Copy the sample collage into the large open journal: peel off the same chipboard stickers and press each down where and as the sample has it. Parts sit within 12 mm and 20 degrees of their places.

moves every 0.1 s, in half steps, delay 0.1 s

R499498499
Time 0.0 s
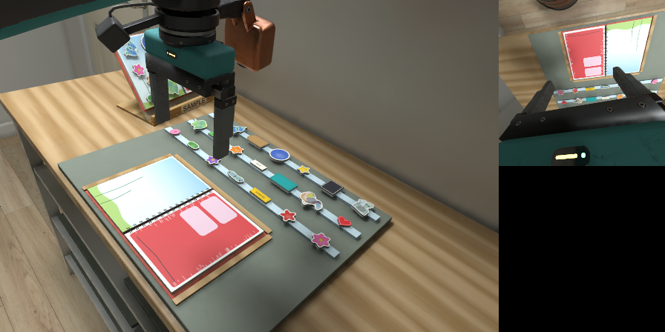C536 R485561351500600500426500567110

E509498
E533493
E566485
E599477
E624472
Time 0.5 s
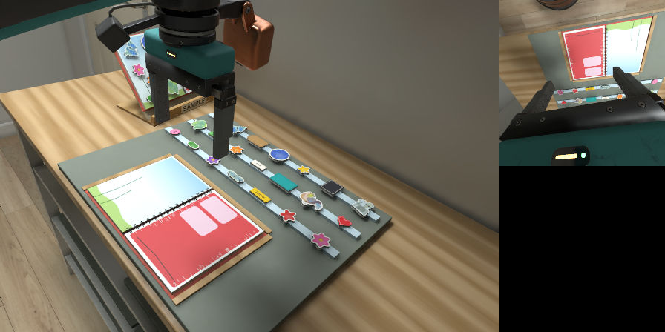C536 R484561351500600500426500567110

E636469
E634470
E617474
E586481
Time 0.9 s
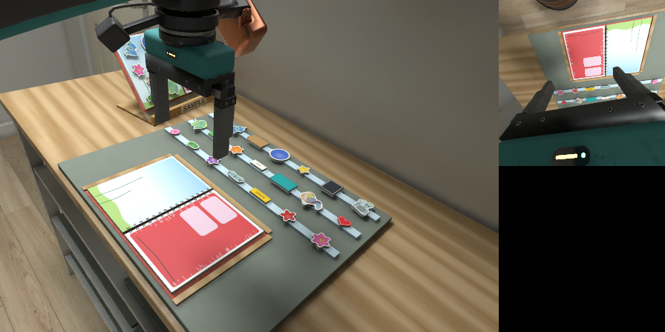C536 R484561351500600500426500567110

E550489
hold
hold
hold
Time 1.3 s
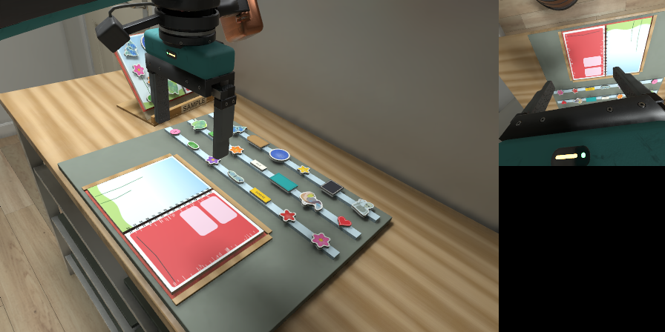C536 R484561351500600500426500567110

hold
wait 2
R498500507500498500460
R498504521500494500460
R495512548500486500460
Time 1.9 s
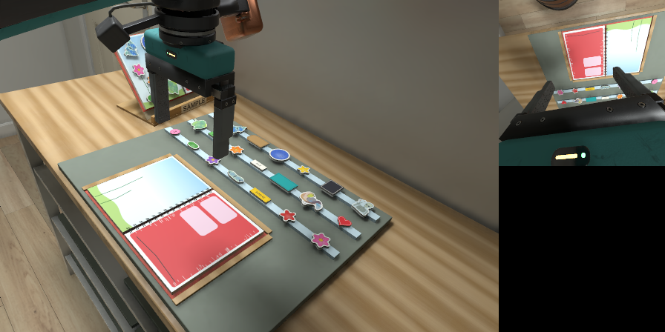C536 R484561351500600500426500567102

R493520573500478500475
R489530601500472500500
R487538617500468500500
R486544625500464500500
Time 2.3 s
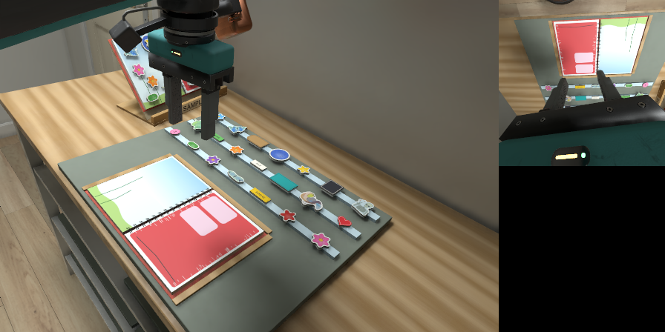C536 R483566367500600499417500555055

R487546627503464501500
R489548626503464501500
R488550626503464501500
R488552624500464500500
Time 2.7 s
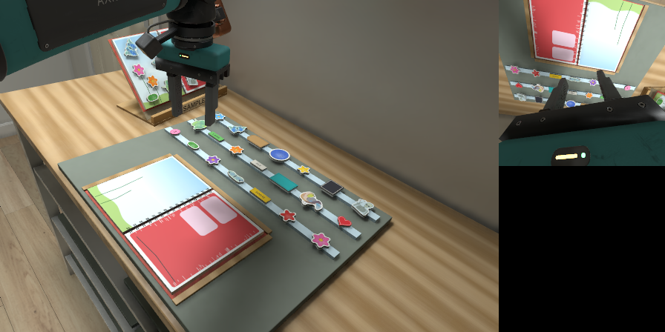C536 R481573388500600500407500537055

R488554625500464500500
R488554622500464500500
R488556621502464502500
R489558619502464502500
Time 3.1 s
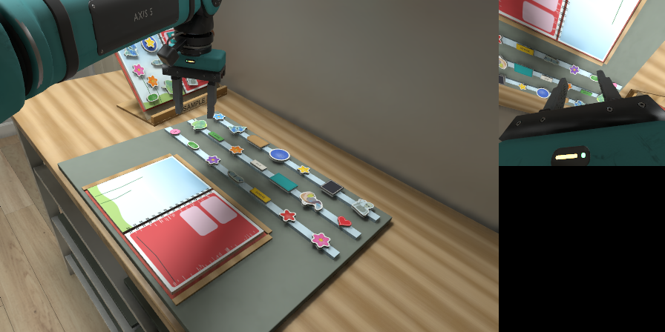C536 R479585414500600499401501512055

R490560620502464500500
R489562621502464500500
R489564618502464500500
R489564609500466500500
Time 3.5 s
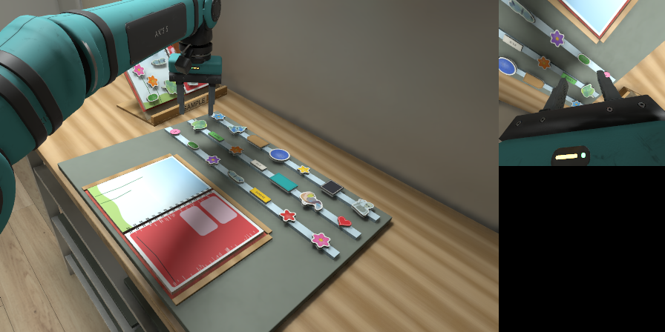C536 R477595434500600500400500491055

R492560598500470500500
R493548574502476500500
R495534548502484500500
R498516522502490501500
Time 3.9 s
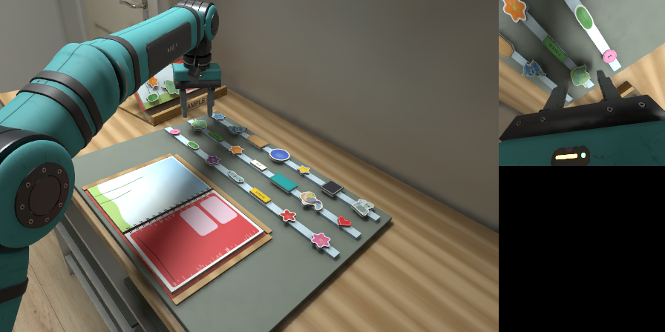C536 R475607453500600499404500471055

hold
hold
hold
hold
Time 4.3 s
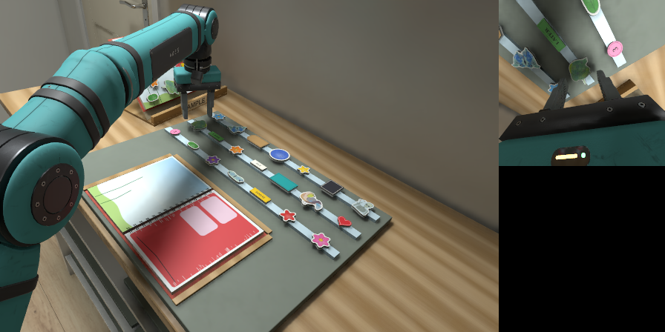C536 R475610456500600500406500467055

hold
R499496496
R500494494
hold
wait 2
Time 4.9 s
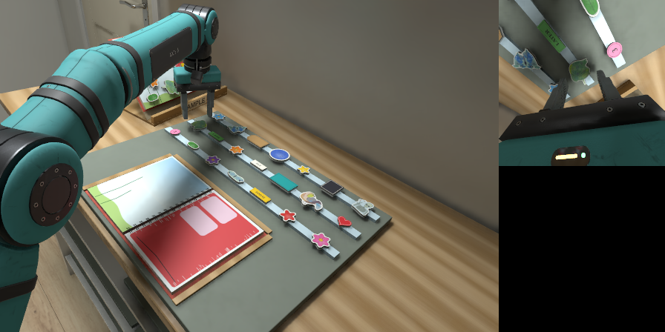C536 R475609456500600500405500467055

R503506499500502500500
R504516499
R504528499
R503530499
R501522498
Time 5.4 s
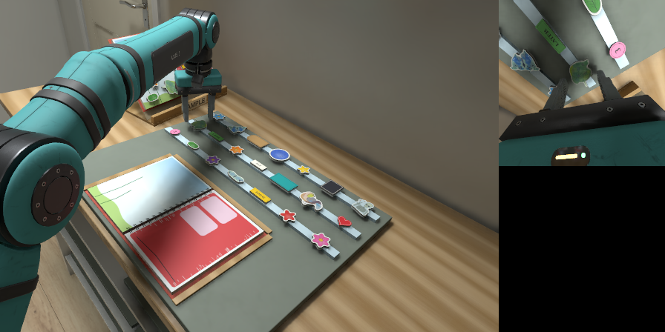C536 R476613456500600500405500468055

R499508496500500500460
R499498496500500500460
R499496496500500500460
R499496497500500500490
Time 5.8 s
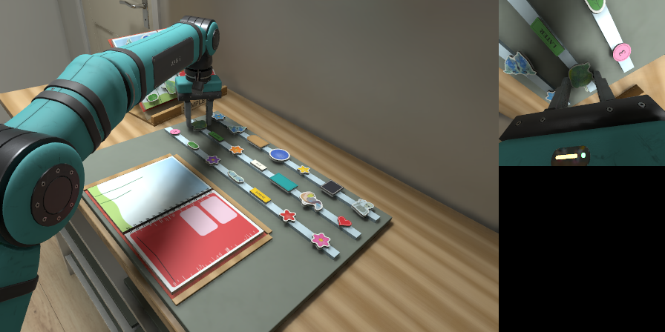C536 R476615456500600500405500468042

R501494498500500500490
R501486498500500500490
R499478496
R497466489
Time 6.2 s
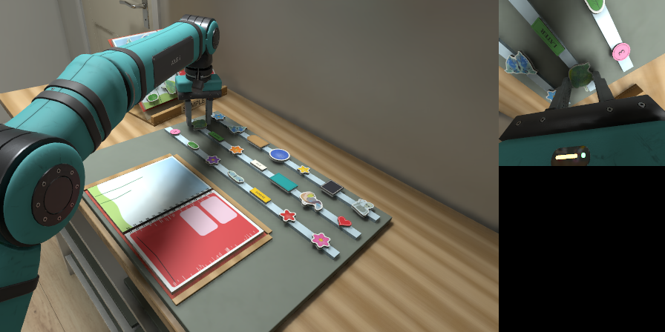C536 R476614456500600500405500468041

R494460475
R487462449
R479466422
R471476394
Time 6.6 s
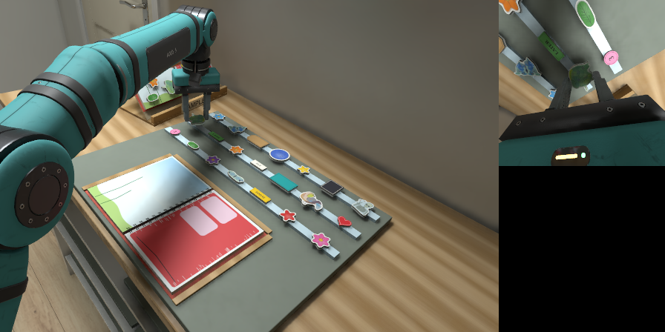C536 R474608449500600500405500468041

R466486377
R464494368
R465496366
R465496366
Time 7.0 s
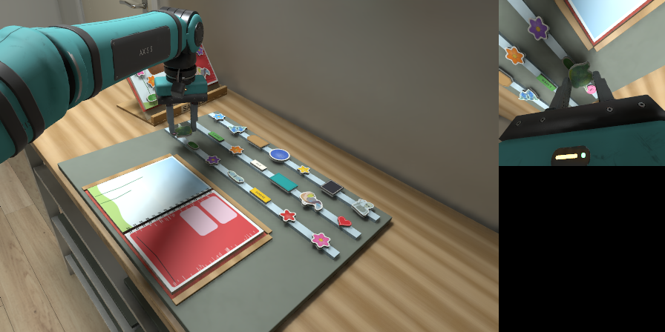C536 R467607426500600500405500468041

R465496366
R463496365
R463496365
R462496367
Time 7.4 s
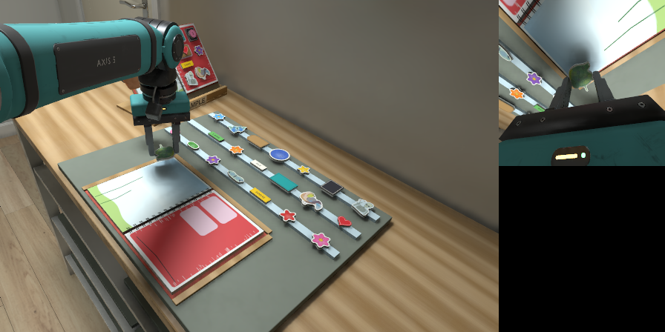C536 R460607401500600500405500468041

R464498368
R467504373
R469512384
R476516409
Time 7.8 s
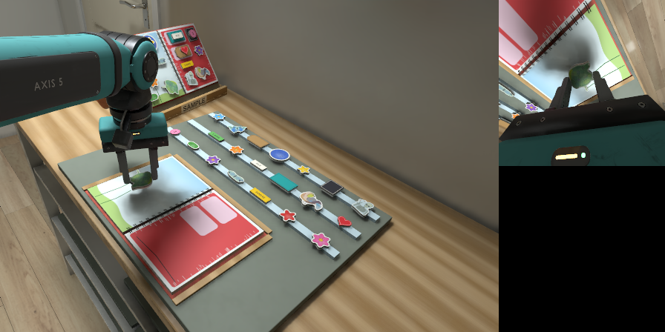C536 R454608378500600500405500468041

R483516437
R492510466
hold
hold
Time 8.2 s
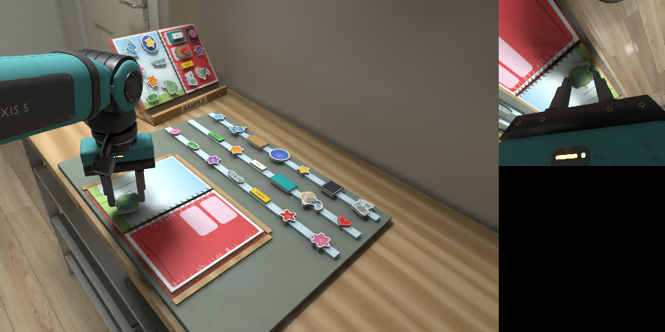C536 R452610370500600500405500468041

R499496497
hold
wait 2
R501514498
R500526500502498501500
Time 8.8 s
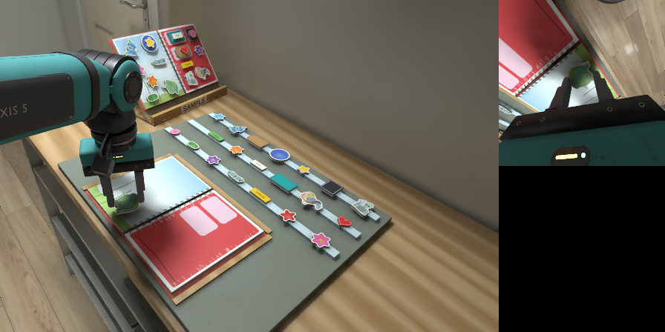C536 R452611370500600500405500468041

R500526500
R501514498502500501510
R501504498500500500507
hold
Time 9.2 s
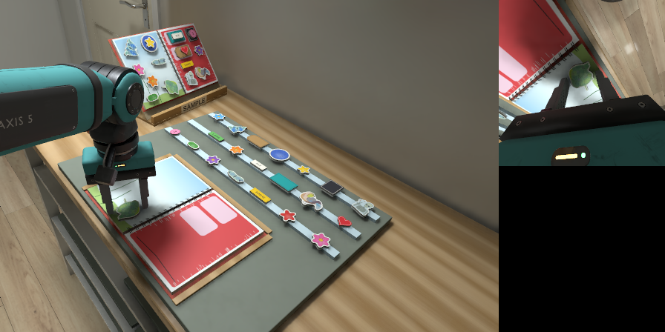C536 R452615370500600500405500468050

R499486497500500500500
R501474498503500499500
R507474504510500495500
R512486513518500491460
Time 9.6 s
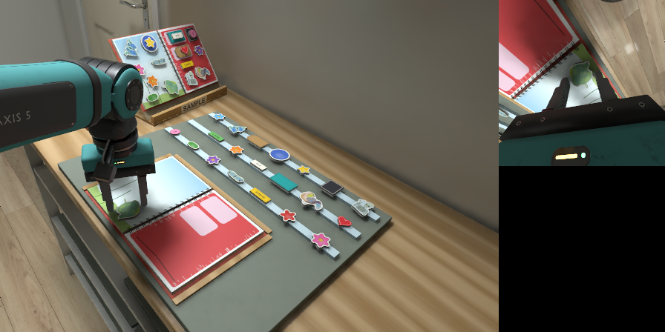C536 R452612371501600502405502468048

R511496511515500493460
R507500505509500495473
R503504499
R501504498
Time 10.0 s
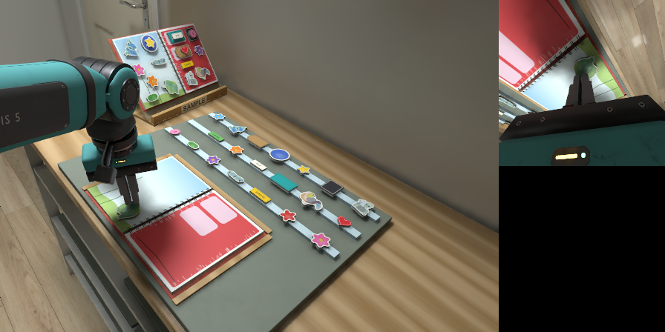C536 R454612372504600509406507468000

R499504497
R499504497
R499506497
R501506498
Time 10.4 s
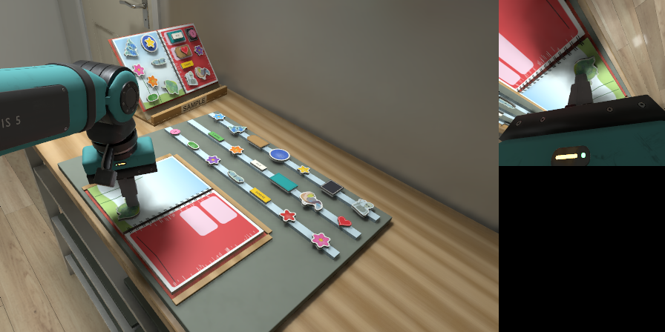C536 R454613372505600509406507468000

R501504498
R501504498
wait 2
R501486498
R501472498499500502500
R505466503491500505500
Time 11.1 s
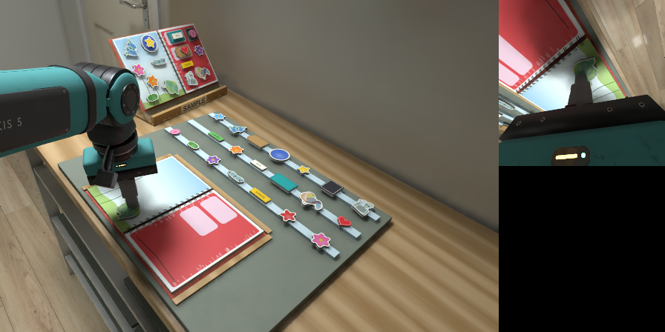C536 R454613372504600509406507468000

R509472513483498508540
R526478540485494509540
R542478567491492505540
R559482591497488501532
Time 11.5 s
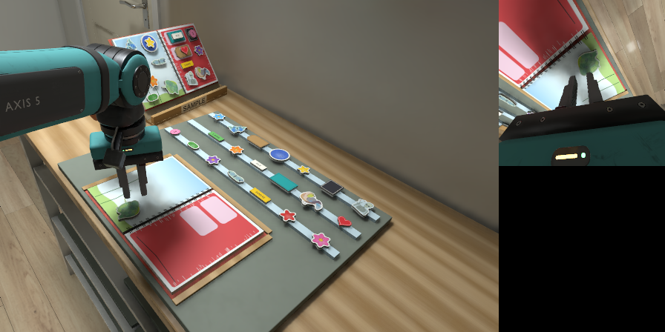C536 R457608377500600501406500465041

R569490609500486500500
R575498619500486500500
R577498620501486498500
R577498619501486498500
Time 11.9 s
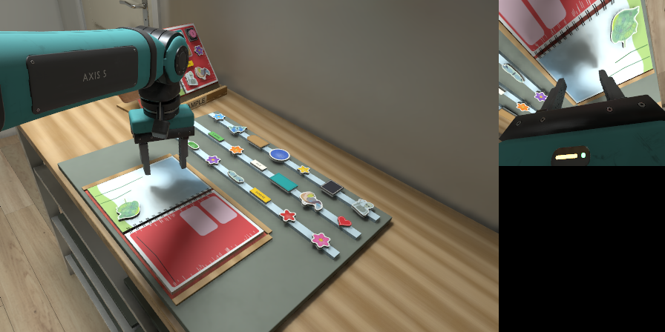C536 R468606394499600500409499459062

R575496620503486499500
R575498621502486501500
R576498621500484500500
R577498619501484498500
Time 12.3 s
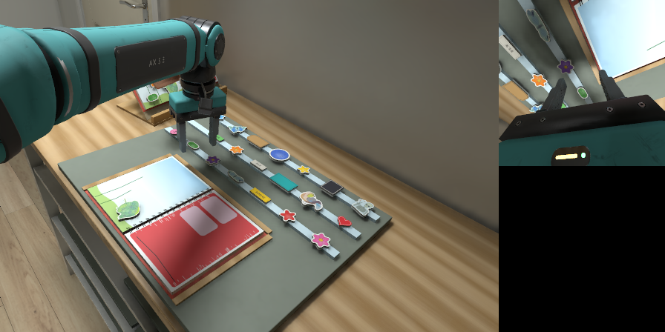C536 R483606420499600500414499450062

R575500619501486498500
R572506613501486498500
R565516604501488498500
R551520580501490498500
